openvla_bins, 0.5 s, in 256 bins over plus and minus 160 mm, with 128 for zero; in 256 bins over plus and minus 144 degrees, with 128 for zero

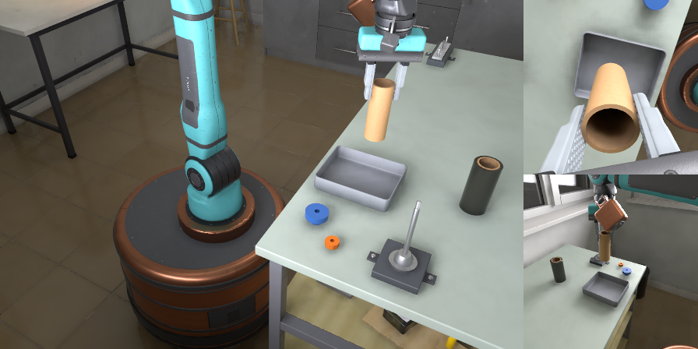R 231 -157 894, 0 79 61, -100 -4 6, 42. Camera 686, -1 -78 -62

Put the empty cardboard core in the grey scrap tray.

126 185 189 128 128 128 88
